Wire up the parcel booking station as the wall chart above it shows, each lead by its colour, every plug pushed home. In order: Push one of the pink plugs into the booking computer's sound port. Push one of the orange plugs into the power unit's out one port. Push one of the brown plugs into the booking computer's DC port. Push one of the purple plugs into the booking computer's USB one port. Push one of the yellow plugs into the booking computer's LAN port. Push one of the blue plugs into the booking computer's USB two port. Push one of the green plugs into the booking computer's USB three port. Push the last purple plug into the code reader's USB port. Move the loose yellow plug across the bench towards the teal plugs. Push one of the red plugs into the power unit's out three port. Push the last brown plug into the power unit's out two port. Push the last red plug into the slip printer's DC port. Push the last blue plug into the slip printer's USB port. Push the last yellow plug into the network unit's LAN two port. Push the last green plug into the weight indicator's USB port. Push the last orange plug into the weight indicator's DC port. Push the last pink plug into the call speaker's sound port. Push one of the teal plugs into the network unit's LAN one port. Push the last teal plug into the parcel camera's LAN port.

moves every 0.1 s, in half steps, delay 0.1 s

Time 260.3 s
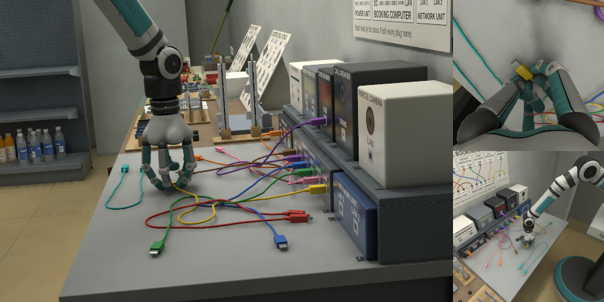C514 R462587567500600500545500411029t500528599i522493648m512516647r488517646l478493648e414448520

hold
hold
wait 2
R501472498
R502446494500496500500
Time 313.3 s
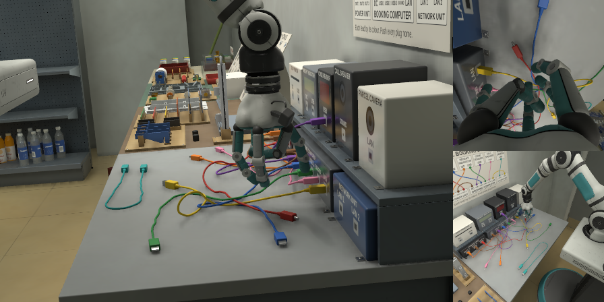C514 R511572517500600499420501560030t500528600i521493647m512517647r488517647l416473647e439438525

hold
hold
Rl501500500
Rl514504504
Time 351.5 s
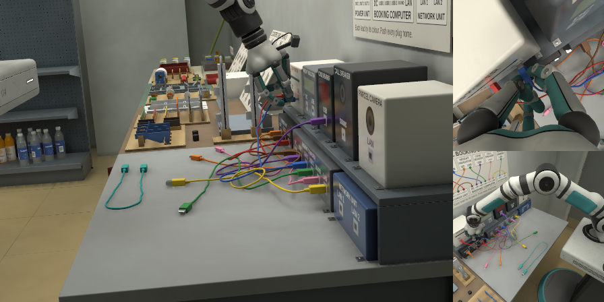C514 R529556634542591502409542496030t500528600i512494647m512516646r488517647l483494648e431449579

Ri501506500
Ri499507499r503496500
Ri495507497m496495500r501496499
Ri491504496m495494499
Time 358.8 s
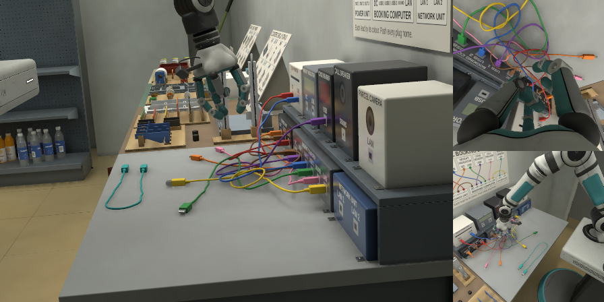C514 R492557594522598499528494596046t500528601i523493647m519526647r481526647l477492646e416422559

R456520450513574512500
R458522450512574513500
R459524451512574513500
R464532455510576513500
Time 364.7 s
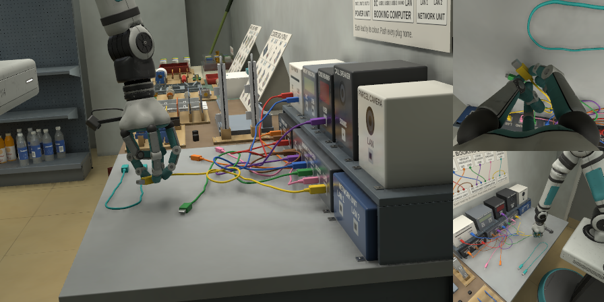C514 R458575537512598486567502574030t500528600i513495648m512517647r488517646l486495648e417418538

R521492379488442497500
R521492401495454496500
R524494424500466494500
R524496434503472493500
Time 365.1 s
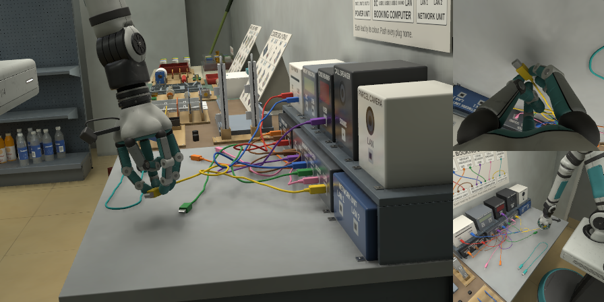C514 R462575514520597487535505593030t500528600i513495648m512517647r488517646l486495648e417418525

R527496440503472493500
R531496444504470491500
R539496447501468487500
R541498447500466485500
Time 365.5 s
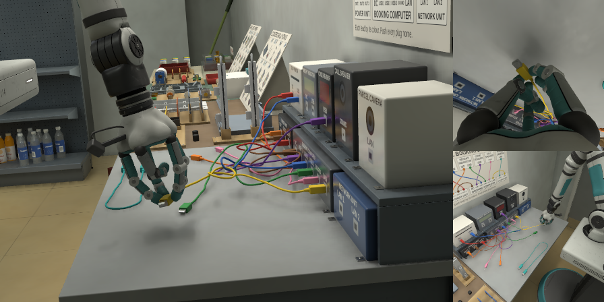C514 R469575503527596496514500599030t500528600i513495648m512517647r488517646l486495648e417420516

R549498442493458484500
R559498435488446487500
R562498432483440489500
R559498433480442492500
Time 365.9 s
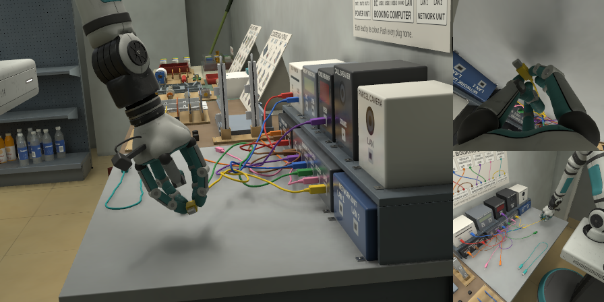C514 R481575490537593502479506598030t500528600i513496648m512517647r488517646l486495648e420425507

R540498454485460494500
R516498481493482497500
hold
hold
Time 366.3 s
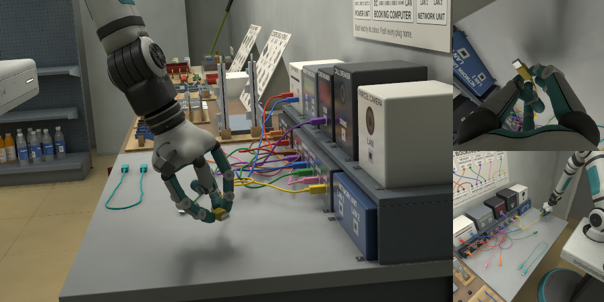C514 R488575483539592503457515589030t500528600i513495648m512517647r488517646l486495648e422427504

hold
hold
hold
R499498502
hold
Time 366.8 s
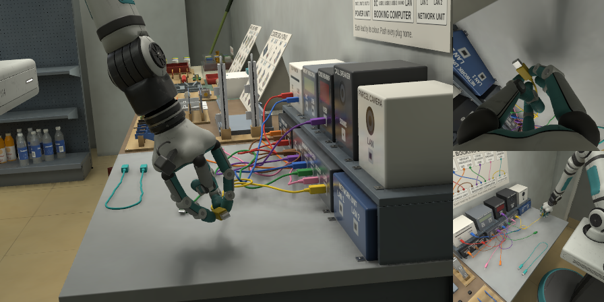C514 R488575483539592503457515589030t500528600i513495648m512517647r488517646l486495648e422427504

hold
hold
hold
hold
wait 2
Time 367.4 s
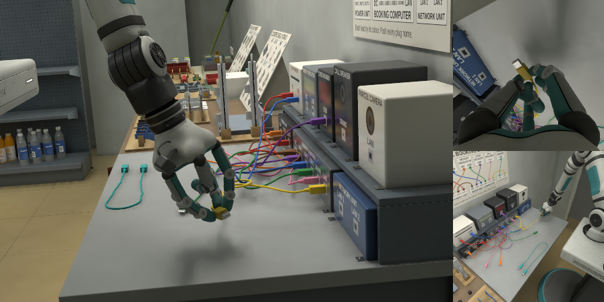C514 R488575483539592503457515589030t500528600i513495648m512517647r488517646l486495648e422427504

R521500474492476499500
R547500448482450497500
R560504436476438497500
R563504439471434497500
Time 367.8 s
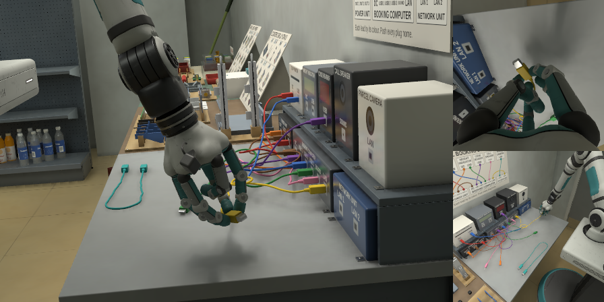C514 R497576475539592505434525571030t500528600i513496647m512517647r488517647l486495648e425432499

R568506454470432499500
R571512473471432501500
R570520498472434504500
R566524514472436504500
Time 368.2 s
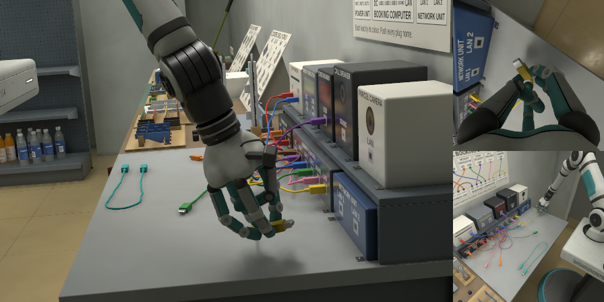C514 R512579469536593505409534524030t500528600i513496647m512517647r487516647l486494648e433441497

R558522521477448504500
R549520522484462502500
R529510514491480501500
hold
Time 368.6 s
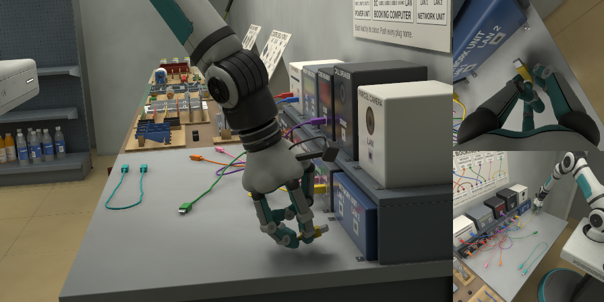C514 R522583472532595503406532492030t500528600i513496647m512517647r487516647l486494648e439449500

hold
R497498501
hold
hold
hold
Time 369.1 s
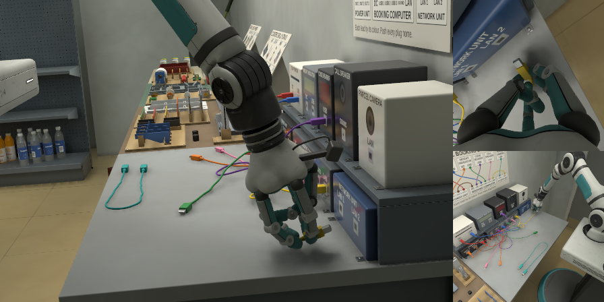C514 R522583473533594503406533492030t500528600i513496647m512517647r487516647l486494648e439449500

R498498499
hold
hold
hold
R519500501505490504500
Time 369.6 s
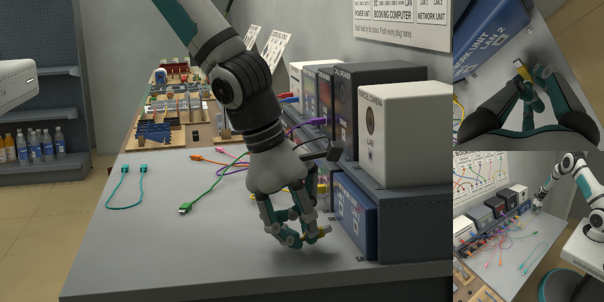C514 R522583472533594503406533492030t500528600i513496647m512517647r487516647l486494648e439449500

R538502502510484508500
R540502501506488507500
R529498503
R514496502
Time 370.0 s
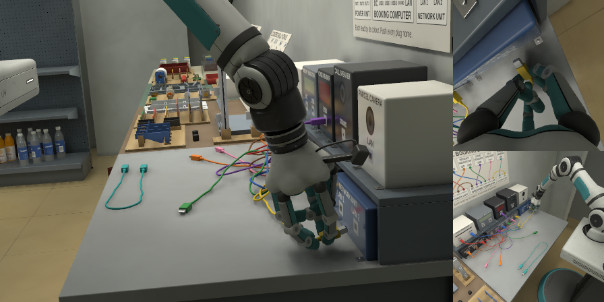C514 R530584473528596509405529486030t500528600i513496647m512517647r487516647l486494648e443456499

hold
hold
hold
hold
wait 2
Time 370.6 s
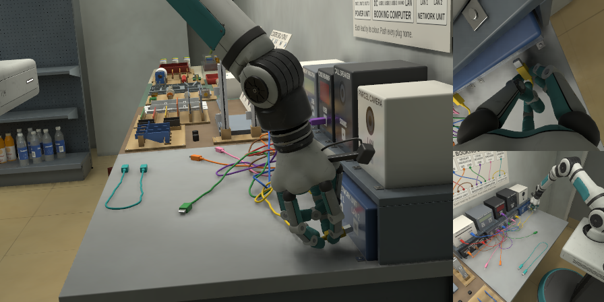C514 R530584473528595509405529486030t500528600i513496647m512517647r487516647l486494648e443456499

R502498501502500501500
R506498500504500502500
R510498502
R512498503501500498500
R507492503499500493500
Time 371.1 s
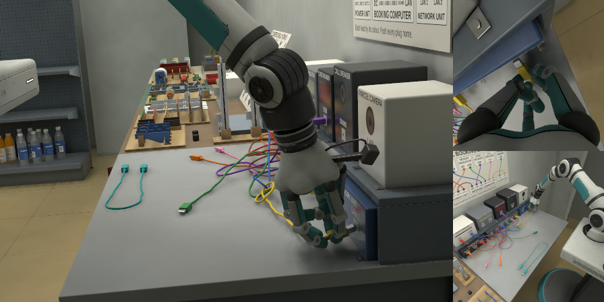C514 R532584473528596511405529487030t500528600i513496647m512517647r487516647l486494648e444458499

R503488499498502488500
R501482498499506482500
R498482499499506482500i498499499l504500497
R499486497499504487500i496498499l507500496
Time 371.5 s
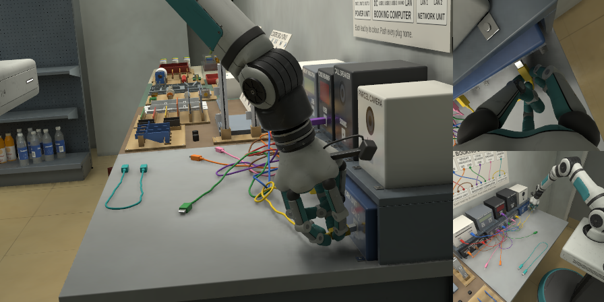C514 R533582473536593509408537489030t500528600i513497647m512517647r487517647l485496648e442454499

Ri495497498r502499500l509500495
Ri493497498l513500494
Ri491497497l513499494
Ri490497496l513498494
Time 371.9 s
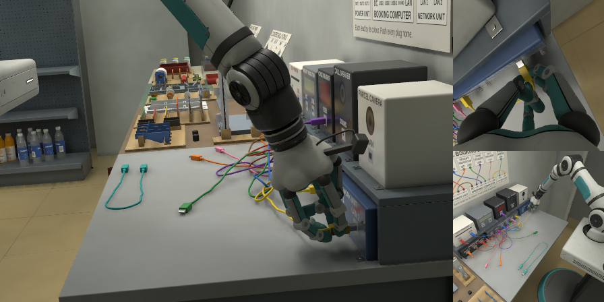C514 R533581473540591509409541490030t500528600i514496648m512517647r489516647l486496647e441453499

hold
hold
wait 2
Ri497501498m497495500r503495500l504501499
Ri496502497l506501498
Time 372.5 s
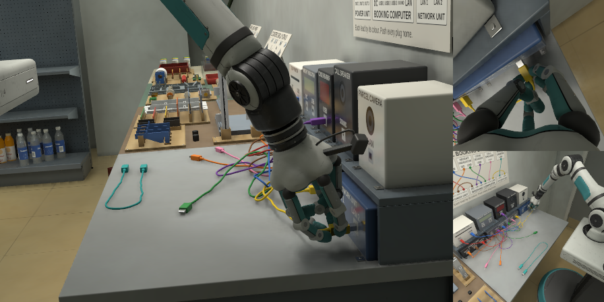C514 R533581473540591509409541490029t500528600i513496648m512517647r489516647l486496648e441453499

Rm497495500r503495500l509502496
Ri494501496m497496499r503494499l512501494
Ri491501495m495494498r505493497l513500493
R500496500498500499500i489501494m494493497r506491495
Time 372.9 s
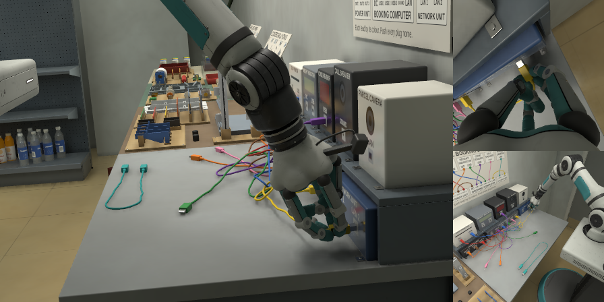C514 R533581473540591509409540490025t500528600i514496647m510513648r490514649l486496648e441453499

hold
R502494501
Ri497502499m498499498r503499498l503502498
Ri495503498m498500498r503500498l505503497
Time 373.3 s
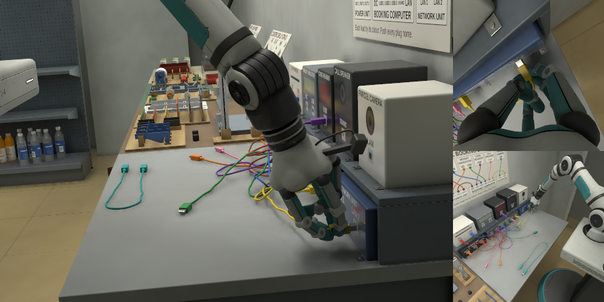C514 R533581473540591508409540490023t500528600i514495647m509512648r490512648l486495648e441453499

Ri493504497m498501498r504501498l507504495
Ri491503496m497499497r506499497l510503494
Ri490502496m495496497r507497496l512503494
R502496501497504497500i489501495m494493497r509494495l512501494
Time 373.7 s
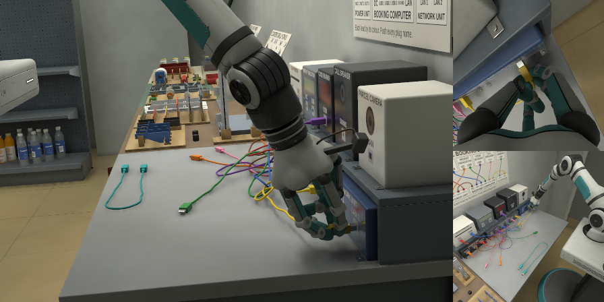C514 R533581473540591508409541490026t500528600i514497648m510514647r490514648l486497647e441453499

R508494501495508496500
R514494503496506494500
R516494502499502493500i497498498m498495499r502494499l505498499
R519494501501500487500i497497498m497493497r502492498l507497498
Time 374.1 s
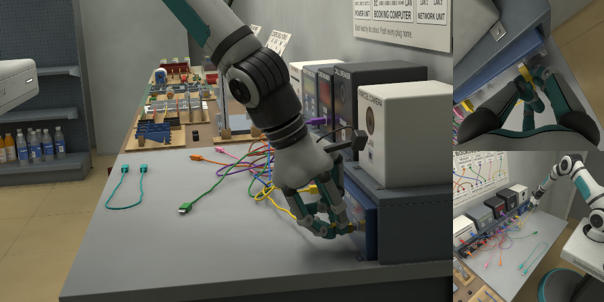C514 R534581474542590504410543492026t500528600i514497648m509514648r491515648l486497647e441452500

R523492501500500485500i496496498m496490496l509496497
R522492500i494495497m496487494r503488495l512495495
Ri492496496m497486494l513495494
R515496500500500496500i490499495l513495494
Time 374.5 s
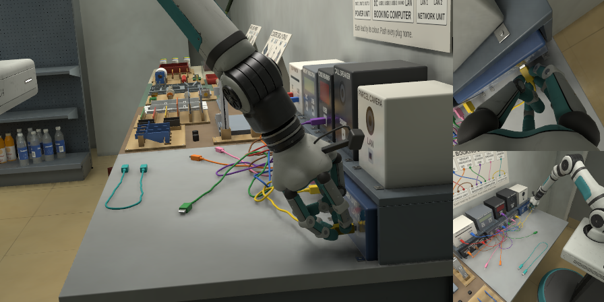C514 R536580474547588505412547492027t500528600i513494647m510515649r490516649l486495648e441452500

hold
Ri497504499l503502497
Ri506500500m503505500r497505500l494499500
R517494500i506499500
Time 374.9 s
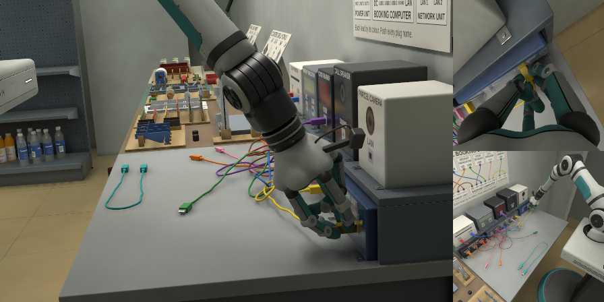C514 R536580474548588505413548492027t500528600i514494648m510515649r490516649l485496648e441452500

Ri505496500m505504500r496504500l495496500
Ri506496500m506503499r493502499l496497501
Ri504497500m506503499r490500499l499499501
Ri506495501m504505500r489499499
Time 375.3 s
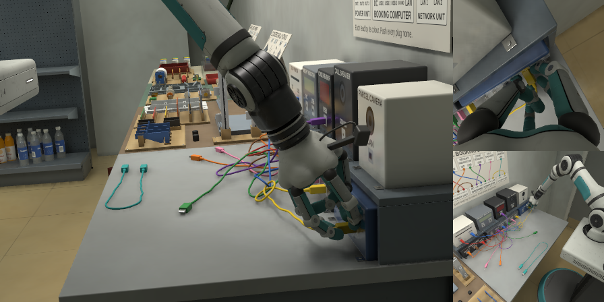C514 R538580474548587505413549492040t500528600i519493646m516521648r484525649l481494648e442453500

Ri508492503m501503501r494501500l500498501
Ri509490504r502502501l500496502
Ri507489504m499500501r505501501l500494502
Ri505488503l499493502
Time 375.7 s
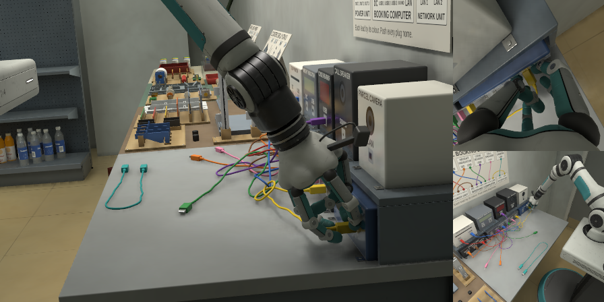C514 R538580474549587505413549492045t500528600i521492646m518525649r479525649l482494649e442452500

Rr503500500l497493501
hold
hold
R484482498
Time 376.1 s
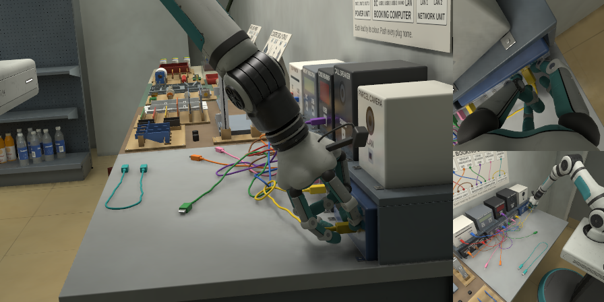C514 R537580474549587505413549492044t500528600i520491647m518525649r482525649l481492649e441452500

R461464499503502499500
R445442519512518496500i499504500l500504499
R437432544521534496500i498509499m500501499l499505499
R449450553521536496500m501502499r499501499l497504499
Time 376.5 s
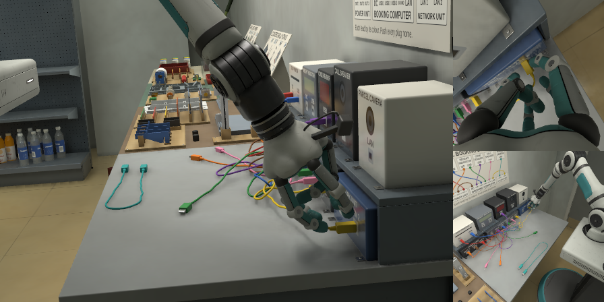C514 R530571476551586505414551503043t500528600i524487648m517525649r483525649l480490649e434439503

R473480534513522499500i500503499m502502499l497501499
Rm502501499r498501499l498500499
Ri501501499m501500498r499501498
Rl499500499
